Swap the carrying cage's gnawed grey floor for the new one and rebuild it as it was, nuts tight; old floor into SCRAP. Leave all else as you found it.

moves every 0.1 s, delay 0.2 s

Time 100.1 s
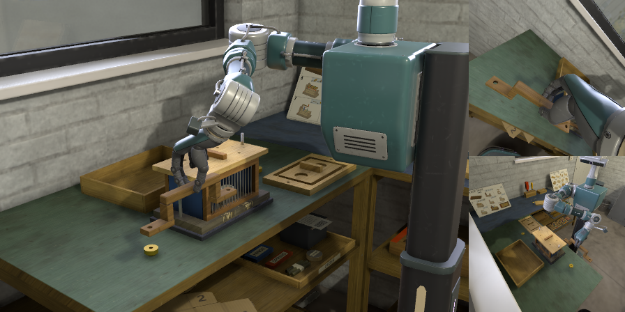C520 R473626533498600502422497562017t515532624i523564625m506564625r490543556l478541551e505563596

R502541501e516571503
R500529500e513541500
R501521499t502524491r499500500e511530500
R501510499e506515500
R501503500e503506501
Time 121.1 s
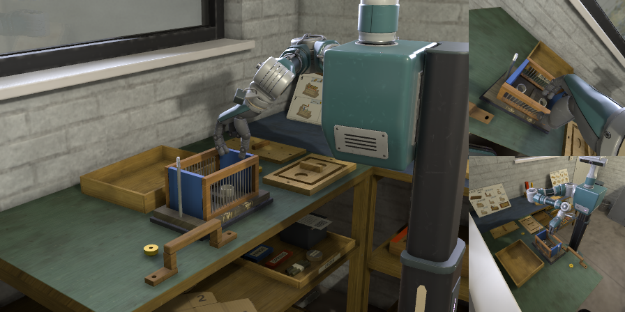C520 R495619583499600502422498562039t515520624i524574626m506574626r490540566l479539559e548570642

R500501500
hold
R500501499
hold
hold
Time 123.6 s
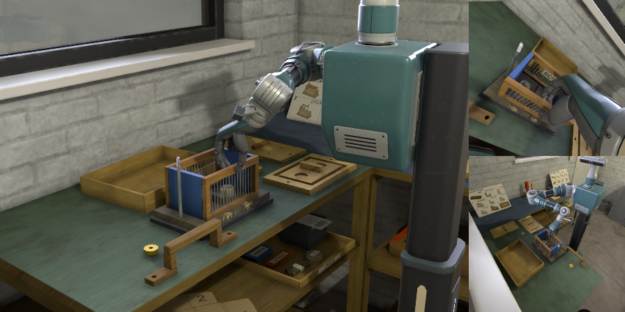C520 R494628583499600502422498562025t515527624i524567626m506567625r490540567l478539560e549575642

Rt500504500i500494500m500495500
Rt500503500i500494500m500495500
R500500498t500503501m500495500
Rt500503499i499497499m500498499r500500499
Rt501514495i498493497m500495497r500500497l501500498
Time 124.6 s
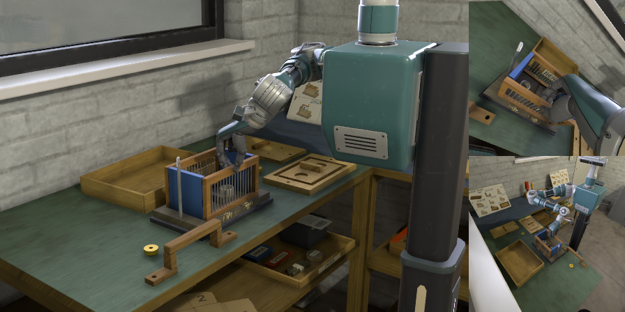C520 R494628583499600501422499562007t515535624i524557625m506557625r490540563l479540557e549575642

R504484496i498487495m500490495r500500497l500500498
R511480491
R512472488r500501497l500501498e493476499
R508460491
R503449496e500443498
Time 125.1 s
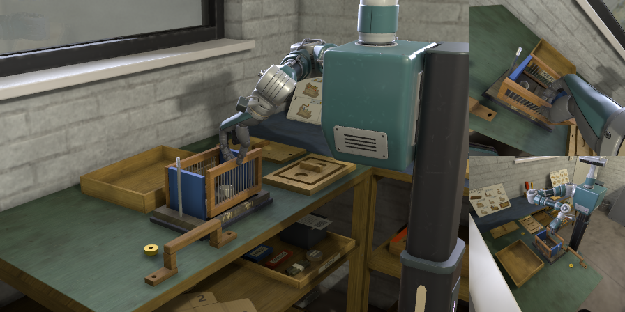C520 R498620581499600501422499562007t515535624i524556625m507557625r490540559l479540554e547570642

R501443498t503524490r500501499l500501498e507434497
R496441498e511437496
R490443495500500500500e507456494
R477451493500496500500r499501499e500472492
R463464490500488500500e493487492
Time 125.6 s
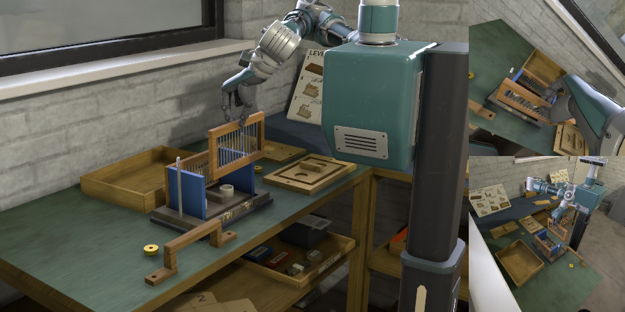C520 R497593580498600501422498562007t515535624i524556626m507557625r490541557l478541551e549542640

R452478488500483500500e486498491
R447490486501481500500e480504490
R445497485501482500500e475514490
R444500485500482501500
R443501485500482501500
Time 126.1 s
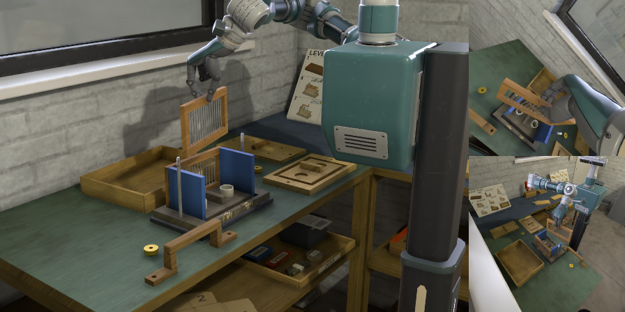C520 R473582574500600501408499540007t515535624i524556626m507557625r490542556l478541551e540541634

R444501485501483501500
R444502485501483501500
R444502485500482501500
R445508486500481500500
R448517486500481501500
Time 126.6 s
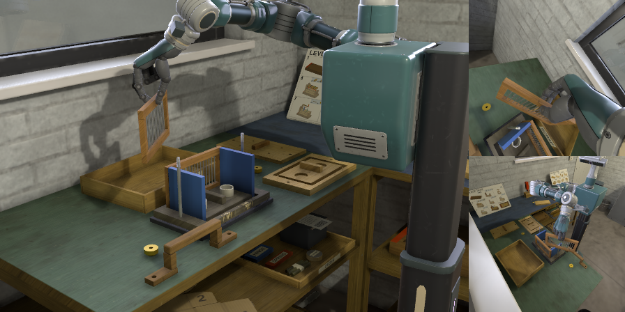C520 R447582568499600501401499513007t515535624i524556626m507557625r490542556l478541551e529545627

R457531488500485501500e478522479
R470544492501492501500
R485554495
R495559497
R500560499
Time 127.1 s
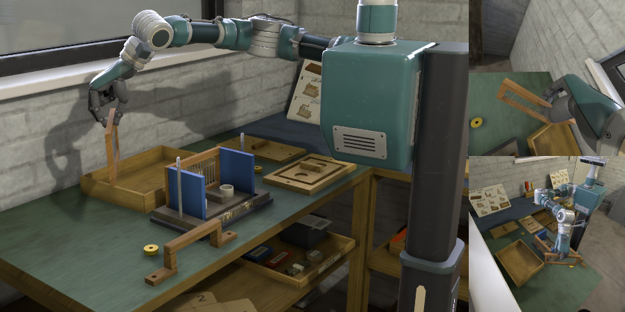C520 R425598562499600501401500489007t515535624i524556626m507557625r490542556l478541551e516557615

R501558500e500530500
R502553499e502526500
R501546498e501523498
R501536498e499520496
R501527499e501515498
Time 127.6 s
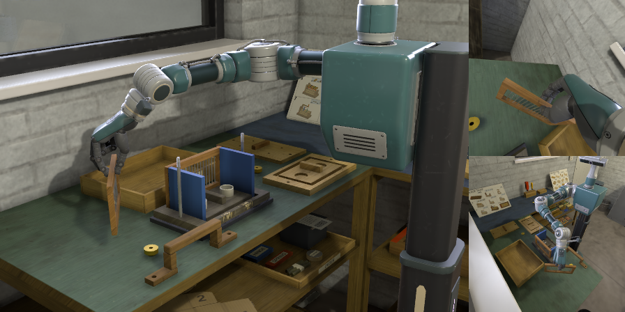C520 R425626562499600501401499489007t515535624i524556626m507557625r490542556l478541551e516572615

R501515499
Rt504524490r500501500
hold
hold
R500500499
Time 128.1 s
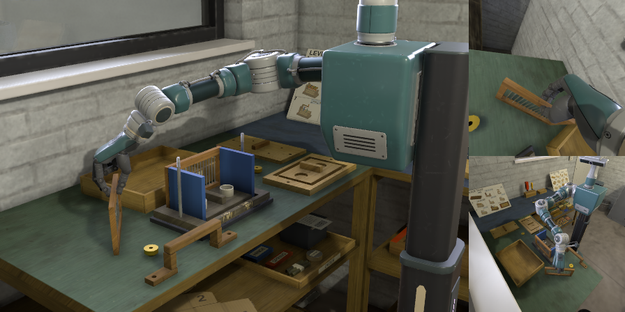C520 R425634562499600501401499489007t515535624i524556626m507557625r490543556l478541551e516576615

R500501499
R501502499
R501503499
R501499499
hold
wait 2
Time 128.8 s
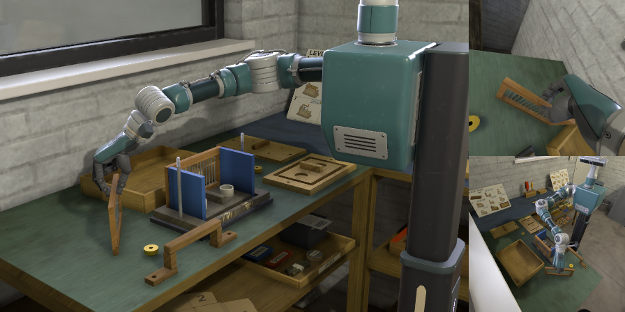C520 R425634562499600501401499489007t515535624i524556626m507557625r490543556l478541551e516576615

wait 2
Rt503517494i498491497m499493497
R501499499t501505499i499497499m500498499
R501498499t500499500i500501500m500501500
Rt500499500i500501500m500501500
R500496499t500499500i500502500m500502500
R500494499t500498500i500502500m500502500
R501488499t500494500i500508500m500506500r500499502l500499501
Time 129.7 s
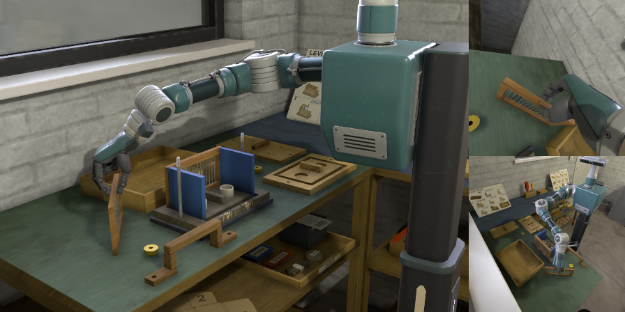C520 R425634562499600501401499489011t515532624i524558626m507559625r490543556l478541551e516576615

R502483499t500489500i500512500m500511500l500499503
R504480502500501500500t500489500i499513499m500512500r500498506
R507482505500503500500t500493500r500499504l501499505
R515487512500507500500
R524492519500511500500i500501500r500500502l500500503
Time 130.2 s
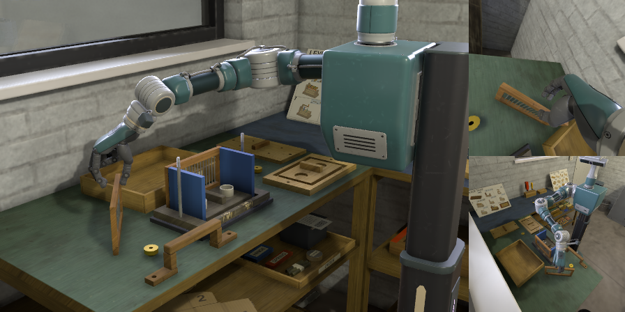C520 R426626563499600501400499490035t515521624i524572625m507571625r490541560l478540554e517572617

R532493528500516500500m499501500r500500502l500500502e523493527
R538491532500519500500r500500502e527492529
R541490535500520500500r500500502l501500501e530493529
R542491535500520500500r500500502l501500501e530494527
R542492535500521500500e530494524
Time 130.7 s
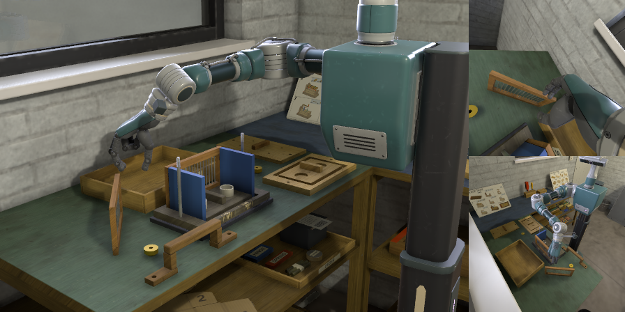C520 R440622576498600501401498515039t515520624i524574625m506574625r490541564l478540558e529569630

R541492535500521499500l500499501e532495523
R540489534500520499500e531494520
R538493532500519499500e529496517
R531494526500516500500
R523495519500513500500
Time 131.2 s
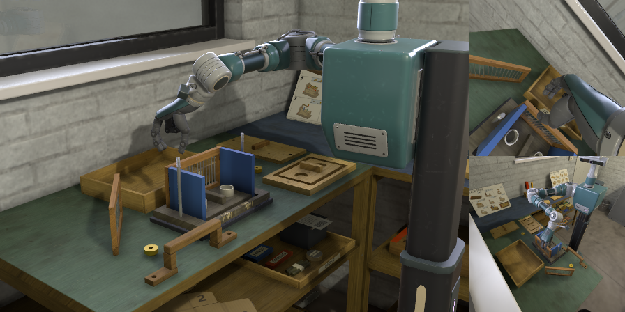C520 R461617594498600501413498549039t515520624i524574625m506574625r490541565l478539560e545566641

R515502511500508499500
R509509506
R504509502
R502503500
hold
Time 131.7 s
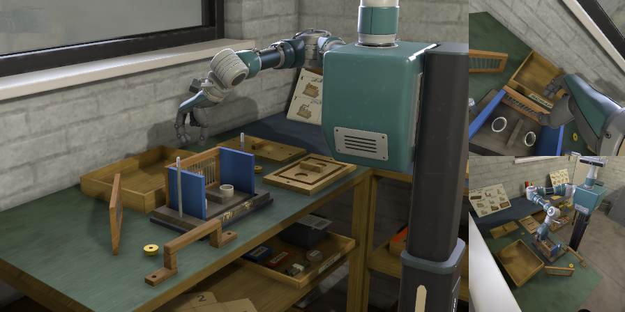C520 R470618603498600501422498562039t515520624i524574625m506574625r490541566l478539560e551567644

hold
hold
hold
R499510498501501500500t500502500i500499500m500498500
R499519498t500505500i500496500m500495500
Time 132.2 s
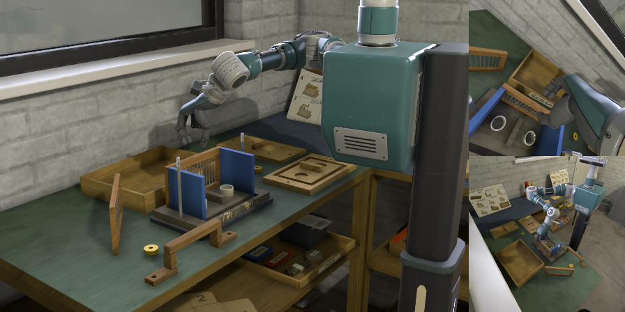C520 R470618603499600501422498562039t515520624i524574625m506574625r490541566l478539560e551567644

R500524498
R500521499t500504500i500496500m500495500e501507500
R500513499t500499500i500501500m500499500e501505500
Rt500506499i500497500m500497499l501500499e501503500
Rt500501500i500499500m500499500l501500500
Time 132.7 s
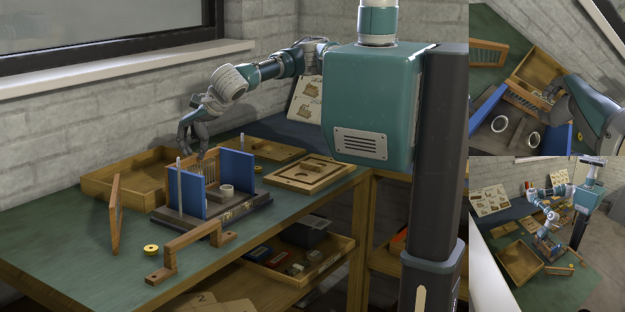C520 R470627603499600501422498563029t515525624i524569625m506568625r490541566l478539560e550571643

R501499499t500505499i500498500m500497499
Rt500499500i500499500m500499500
R501500499t500503500i500496500m500496500
R500500498t500502501
Ri500496500m500496500
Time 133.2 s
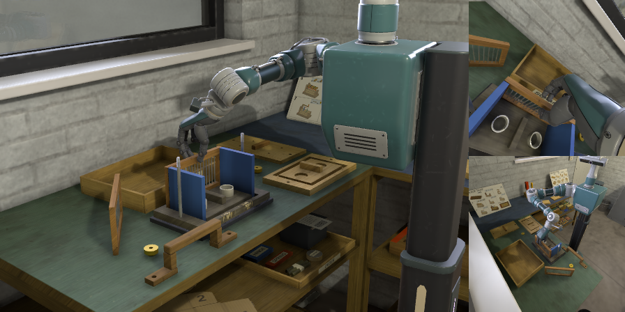C520 R470628603499600501422498563024t515528624i524568625m506565625r490541566l479539560e551572643

R500500498t500503500i500496500m500496500
Rt500504500i500496500m500496500
Rt499504500i500496500m501496500
Rt499504500i500496500m501496500
Rt500504500i500496500m500501500
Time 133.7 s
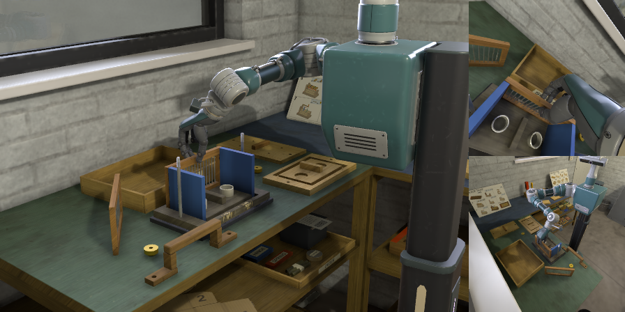C520 R470628603499600501422498563013t516532624i524561625m506559625r490541566l479539560e551572643

Rt501505498i500498499m499498498
Rt502515495i499495498m499493497r500500498l500500498
Rt502523491i498490496m499488495r500500497l500500497
Rt502523491i498489496m499488495l501500497
Rt502523490i498488495m499487494r500500497l501501497
R500500499r500500497
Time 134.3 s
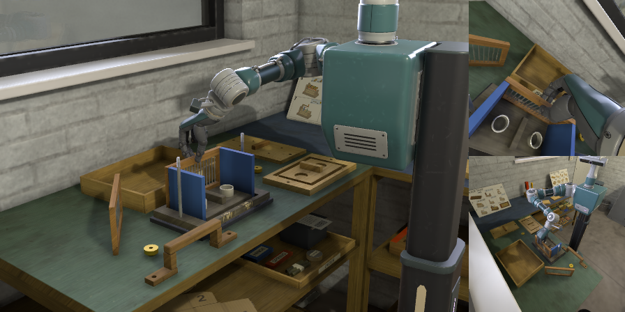C520 R470628602499600501422498563007t515536624i524558625m506558625r490541563l479539557e551572643

Rl500500498
Ri498489496r500500497l500500498
hold
Rr500501497l500501498
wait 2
R501494499r500501499l500501499
R500487499
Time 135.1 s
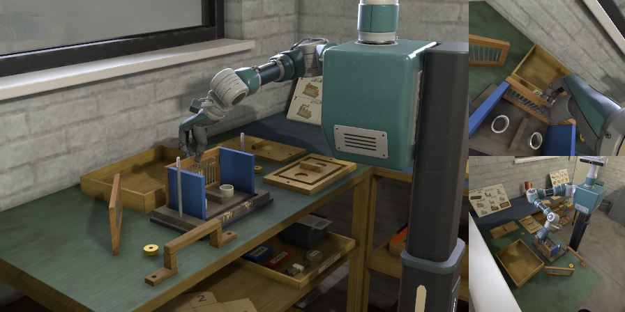C520 R470628603499600501422498563007t515536624i524558625m505557625r490541557l479540552e551572643

R494481504
R489478509r499501499l500501499
R491476512e504486503
R499476513500499500500e510486505
R507483518500495500500e521489509
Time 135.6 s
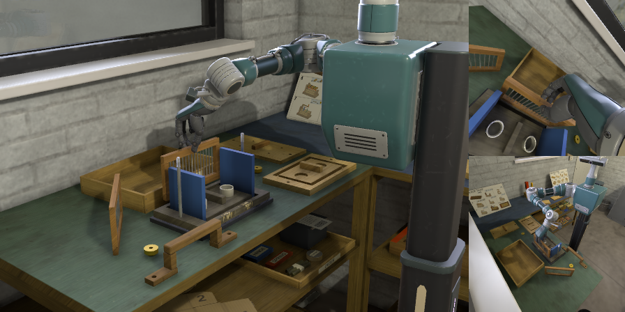C520 R467621605499600501422498563007t515536624i524558625m505557625r490542556l478542551e551569644

R512491525500489500500
R516497536500485500500
R520498546501483500500
R522500550501482500500
R523500551500482500500e553499506
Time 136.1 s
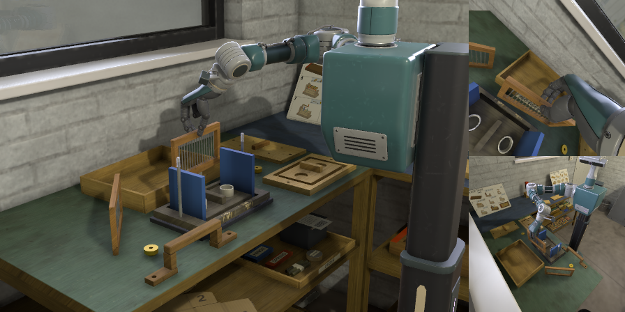C520 R473615622499600501412498547007t515536624i524558625m505557625r490543556l478542551e569565650

R523499551500482500500e547496503
R523499552501482500500
R523499552501482500500
R522500550501481500500
R520502545501480500500
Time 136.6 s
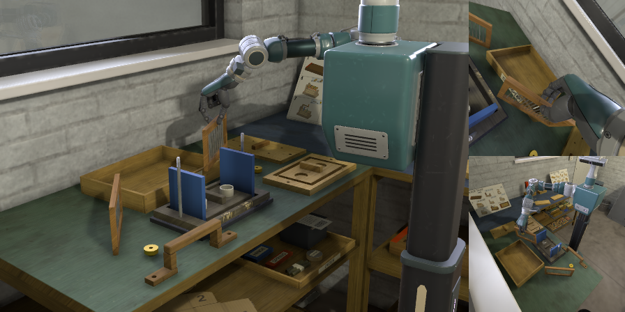C520 R485616649498600501401498517007t515536624i524558625m505557625r490543556l478542551e592565651

R517506537501480499500
R514515530501486499500
R511524524501493500500
R508532516
R505533508t502523491i497488495
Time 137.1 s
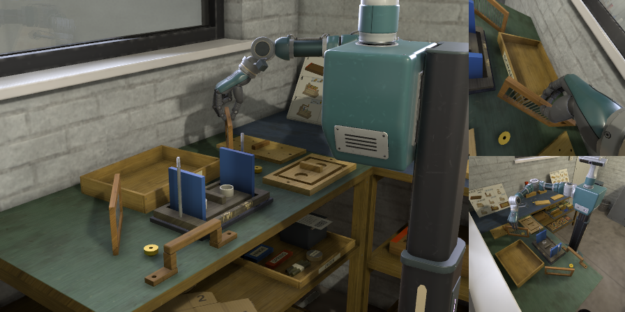C520 R493622668498600501400498491007t515536624i524558625m505557625r490543556l478542551e596568650

R502528501
R501519499e497505500
R501509498e496500501
hold
hold
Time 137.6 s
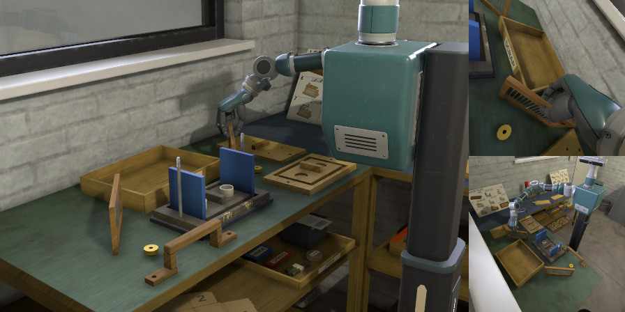C520 R494634671498600501400498490007t515536624i523558625m505557625r490543556l478542551e595571650

hold
R500500498
hold
R500502498
R501503498
R501499498
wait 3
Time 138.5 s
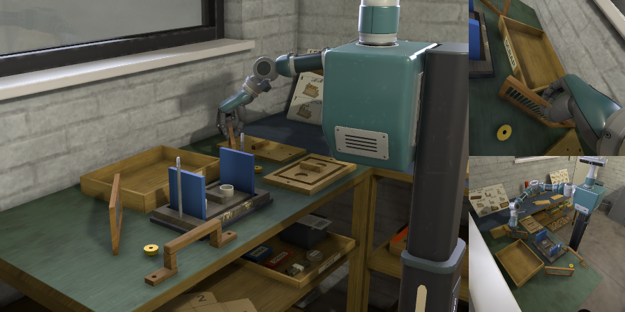C520 R494634671498600502400498490007t515535624i523558625m505557625r490543556l478542551e595571650

Rt501523490m501488494
hold
Rt500519493i499491497m500490496
R500499499500499500500t500507498i500496499m499496499
Rt500499500i500501500m499500500
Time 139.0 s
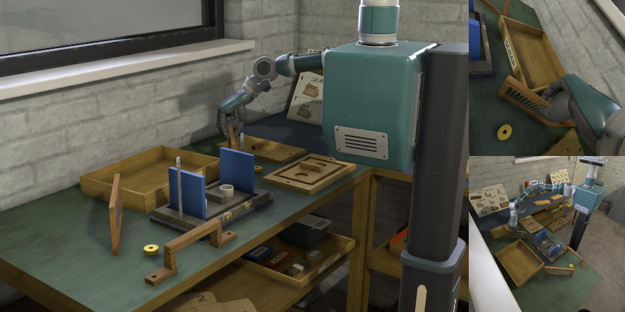C520 R494634671498600502400498490007t515535624i523558625m507557625r490543556l478542551e595571650

R500499499t500499500m499501500
R501499498t500499500i499502500m499502500
Rt500499500i500502500m499502500
Rt500495500i500505500m500506500r500500501l500500501
Rt500489500i500511500m500511500r500500503l500498504
Rt500488500i501512500m501513500r500499503l500499503
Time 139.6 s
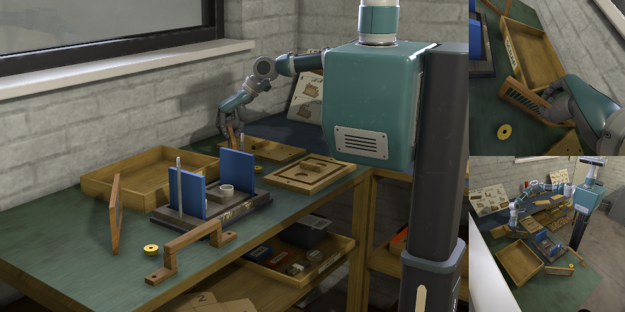C520 R494634671498600501401498490013t515532624i523561625m505560625r490543556l478542551e595571650

Rr500498506l501499504
Rr500499504
Rr500500504l501498504
Rr500500502
R500498498r500500502l501499503
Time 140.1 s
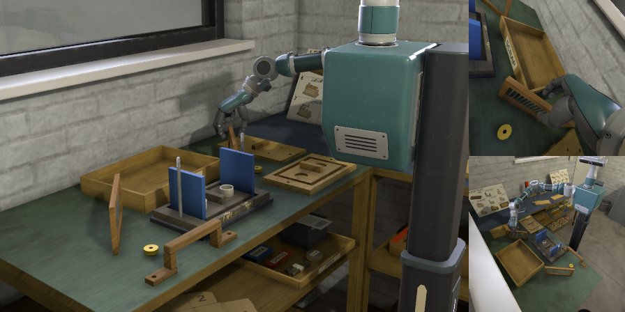C520 R494634671498600501401498490038t515520624i524573625m506574625r490541562l478540556e595571650

Rr500500502
R500496499l500500501
R500495499r500499501
R500488499
R500482497
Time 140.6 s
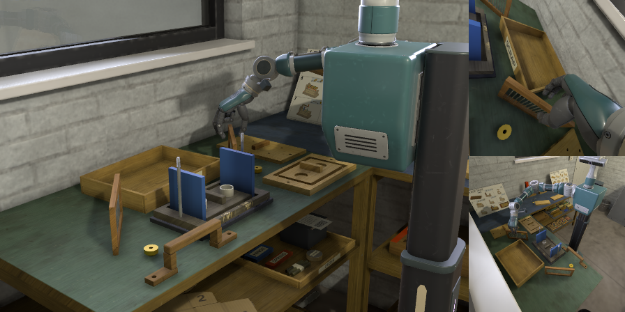C520 R494633671498600501401498490039t515520624i524573625m506574625r490541565l479539559e595571650

R499479493500499500500
R497482487500498500500
R492486478500495500500
R488490467500492500500
R485493457500490499500
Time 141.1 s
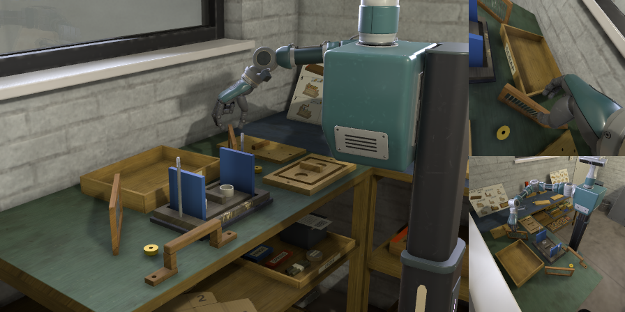C520 R493625668498600501401498488039t515520624i524573625m506574625r490540566l478539559e596569650

R483492450500488499500e487498501
R481491447499487500500e482495502
R481491446499487500500e480497501
R481492446500487500500e478499501
R481491446500487500500
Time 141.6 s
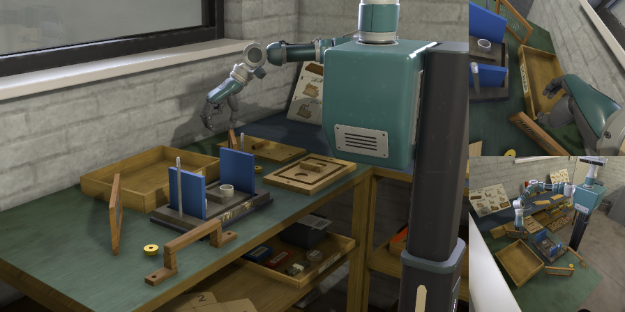C520 R485621645498600501405498468039t515520624i524573625m506574625r490540566l478539559e588568651

R482492446500487500500
R482491446499487500500
R481491446499487500500
R481492446499487500500
R481492446500488500500e462496492
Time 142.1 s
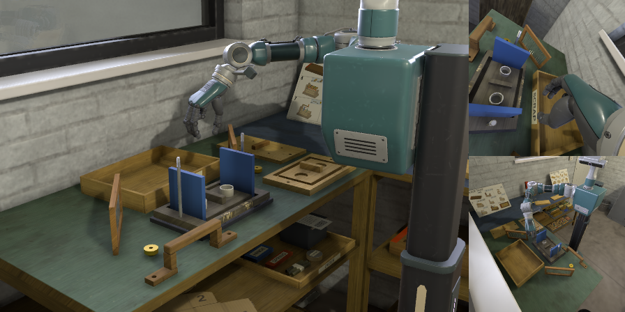C520 R475617618498600500415498447039t515520624i524573625m506574625r490540566l478539559e573567650

R482492446500488500500e461494490
R482491447500487500500
R483493450500488500500
R485493458500489500500
R489495467500491500500
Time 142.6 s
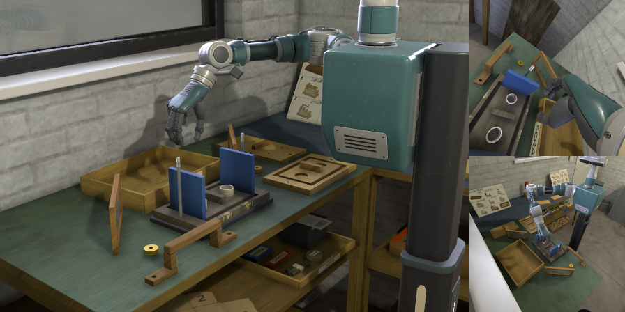C520 R465613592499600499429499430039t515520624i524573625m506574625r490540566l478539559e553565645

R493502478
R497508486499498501500
R499509493
hold
hold
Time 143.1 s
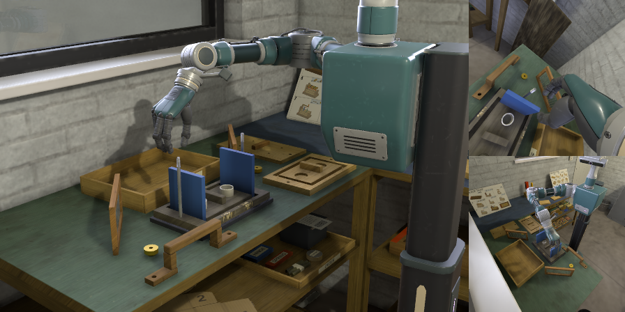C520 R461614579499600499437498422039t515520624i524573625m506574625r490540566l478539559e545567641

hold
R502508498501500499500t500505500i500496500m501495500e500500500
R503517498e499505499
R502525498m500495500e499509499
R501527498500499500500t500501500m500499500
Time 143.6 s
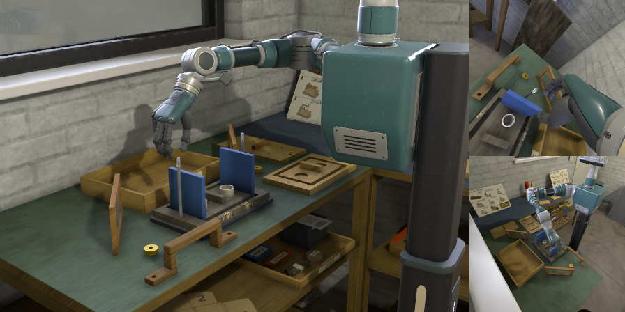C520 R461618579500600499437499422032t515523624i524570625m507570625r490540566l478539559e545568641

R501525498t501506499i500498500m500497499
R501519498t500501500i500499500m500499500
R501511498t500504499i500499500m500497499
Rt501512497i499494499m500493498r500501498l501501498
R500500499t500501500i499500500m500499500r500501500l501500500
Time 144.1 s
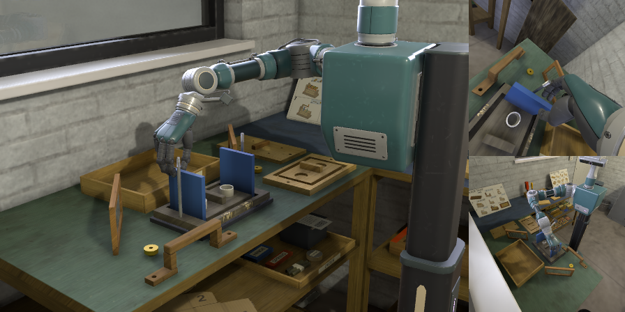C520 R461629579500600499438499422026t515527624i524568625m506567625r490540566l478539559e545573641

Rt501508498i499496499m500497499r500500499l501500499
Rt499495502i501500501m500500501r500500501l500500501
Rt499499502i501498501m500497501
Rt499499502i501498501r500500501
R501501499t500503500i500495500m500496500
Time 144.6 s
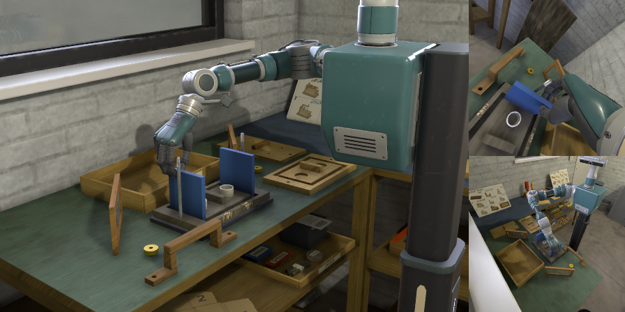C520 R461629579500600499438499422017t515532623i523565625m506563624r490541565l479539559e545573641

Rt500505500i500495500m500495500
R500501498t500505500i500495500m500495500
R500500498t500499500m499500500
Rt501510496i499496498m499496497r500500499l500500499
Rt502522491i498491496m499491495r500500497l500500497
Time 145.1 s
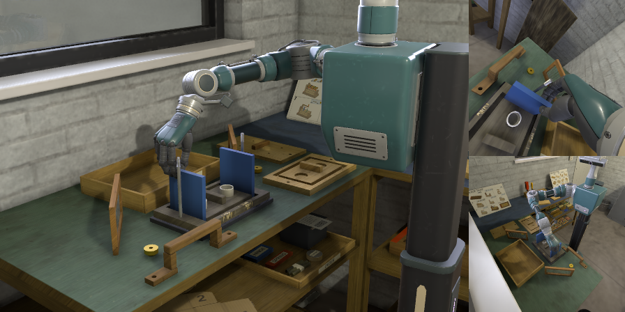C520 R461629579499600499438499422010t515534625i524559626m507558626r490540566l479539559e545573641

Rt503529487i497488494m500487493l501500497
Rt503527488r500500497
Ri498487495m499487494r500500497l501501498
R501493498l501501498
R500486498r500500497l500500498
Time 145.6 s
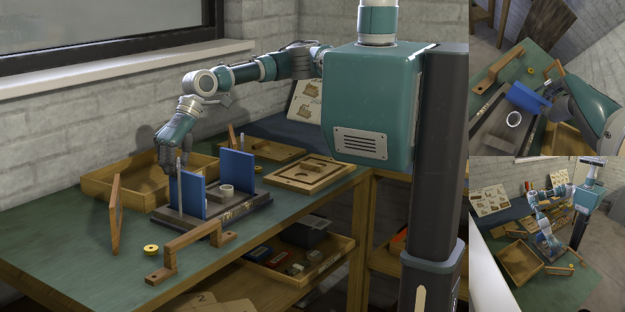C520 R461629579500600499438499422007t515536623i523558624m507558624r490540562l479539556e545574640

R500476499l500500498
R500469499r500501497l500500498
R500459498e500481501
R500451498r500501498l500501498e499476501
R500445498e500474500
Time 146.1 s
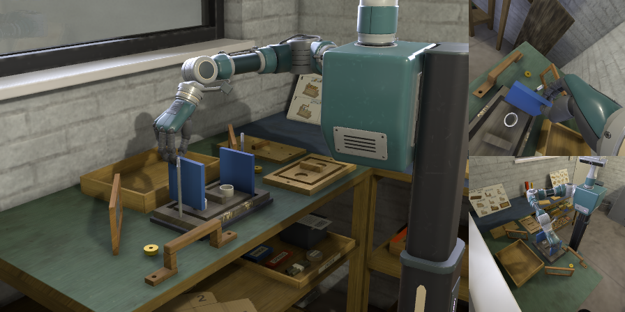C520 R461617579499600499438499422007t515536623i524558625m506558625r490541558l479540553e545568641

R500444498e498475498
R497442496r500501499l500501499e495473495
R492446493e489475491
R478462484e477481483
R464481476501500500500e465487474
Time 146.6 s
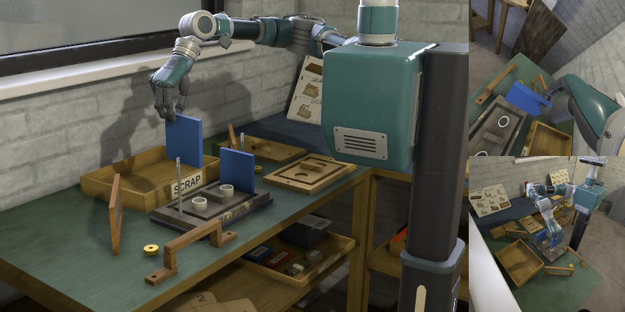C520 R460589578499600499438499422007t515536623i524558625m506558625r490542556l478542551e543554639

R458503472
R463519475502500500500
R478537485
R492550494
R501558500e499529503
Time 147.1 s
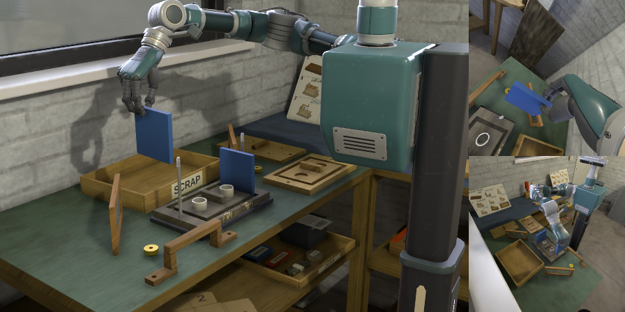C520 R443591567500600501438501422007t515536623i524558625m506558625r490542556l478542551e526554627

R502558500e501527503
R502557499e501528501
R501556498e501530500
R501549498e500528498
R501541499e499523497
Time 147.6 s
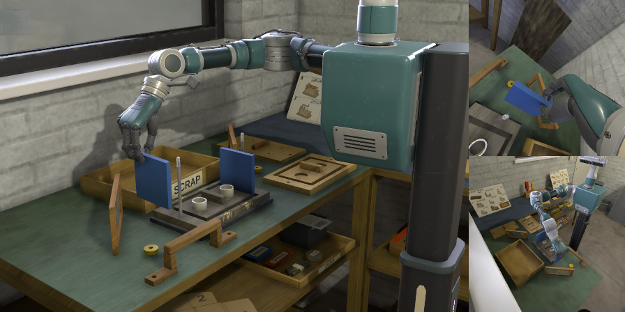C520 R443621567500600501438500422007t515536623i524558625m506558625r490542556l478542551e527568628

R501530499
R501521499
R500510498
Rt502525489m499486493r499501499
hold
